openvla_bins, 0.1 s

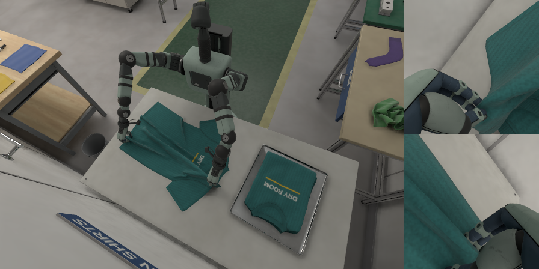R -470 39 1200, 8 47 88, -45 80 -39, 20, tips 12 7 105, 18 39 105, 3 41 105, -11 42 102. L 53 229 972, 8 45 89, 44 -81 38, 0, tips 14 -36 103, 19 -48 105, 5 -48 105, -10 -43 102. Base. Camera 1859, -8 -46 -89

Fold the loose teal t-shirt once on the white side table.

128 128 128 128 128 128 1 129 142 126 127 121 124 128 127 126 128 128 128 128 128 128 128 128 128 0 128 128 128 128 128 128 128 128 128 128 128 128 128 128 128
